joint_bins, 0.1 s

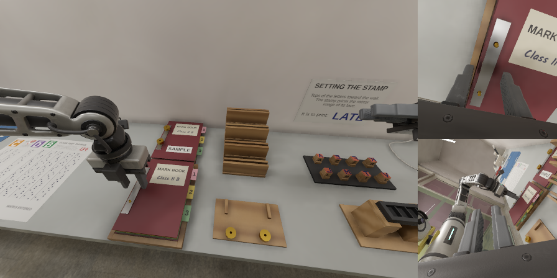R joints 112 84 -120 95 3 78 132, 390 -277 273, 3 100 0, 64 -2 -77, 13. L joints 112 57 -122 128 -89 72 -110, 342 218 63, 1 0 -100, 3 -100 0, 38. Torso joints 369. Base. Head 4 42. Camera 123 6 429, 74 5 -67, 7 -100 0

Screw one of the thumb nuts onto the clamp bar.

128 128 128 128 128 128 128 31 133 124 135 129 138 133 161 89 128 128 128 128 128 128
